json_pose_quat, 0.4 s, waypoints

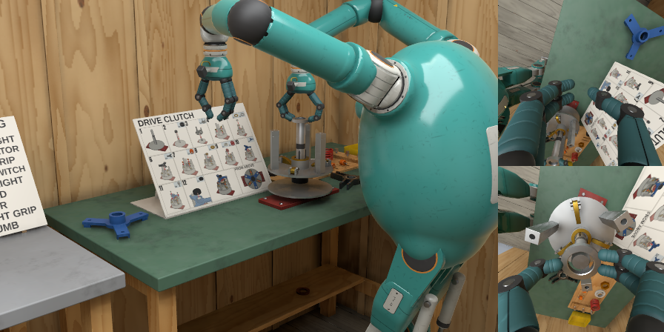R 399 -8 240, 0 -1 -100, 96 28 -1, 46, tips 0 -33 130, 12 30 130, -12 30 130. L 401 349 314, 1 -1 -100, 97 24 1, 19, tips 0 19 145, 12 -17 147, -12 -17 147. Base. Camera -708 1471 604, 64 -72 -26, -75 -66 -1
{"right": {"position": [0.399, -0.008, 0.240], "rotation": [0.002, 0.599, 0.801, -0.005], "gripper": 0.046, "thumb": [0.000, -0.033, 0.130], "index": [0.012, 0.030, 0.130], "middle": [-0.012, 0.030, 0.130]}, "left": {"position": [0.401, 0.349, 0.314], "rotation": [0.005, 0.617, 0.787, 0.001], "gripper": 0.019, "thumb": [0.000, 0.019, 0.145], "index": [0.012, -0.017, 0.147], "middle": [-0.012, -0.017, 0.147]}, "base": [0.000, 0.000, 0.000]}

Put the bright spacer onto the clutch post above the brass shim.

{"right": {"position": [0.399, -0.009, 0.188], "rotation": [0.002, 0.598, 0.801, -0.005], "gripper": 0.031, "thumb": [0.000, -0.025, 0.128], "index": [0.012, 0.023, 0.127], "middle": [-0.012, 0.024, 0.128]}, "left": {"middle": [-0.012, -0.018, 0.147]}}
